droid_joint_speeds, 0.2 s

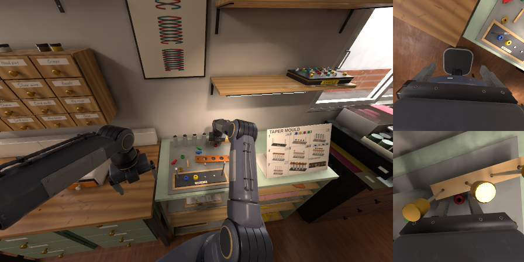R joints 27 54 -4 58 -20 48 14, 597 -509 31, 18 -12 -98, -55 -84 0, 45. L joints -39 23 -1 97 -16 74 44, 377 20 276, 0 0 -100, 0 -100 0, 110. Torso joints 533. Base. Camera 48 -43 738, 68 -37 -63, -48 -88 0

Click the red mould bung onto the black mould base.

[0.00, 0.00, 0.00, 0.00, 0.00, 0.00, 0.00, 0.87, 0.00, 0.00, 0.00, 0.00, 0.00, 0.00, 0.00, 0.00, 0.000, 0.000, 0.000, 0.00]
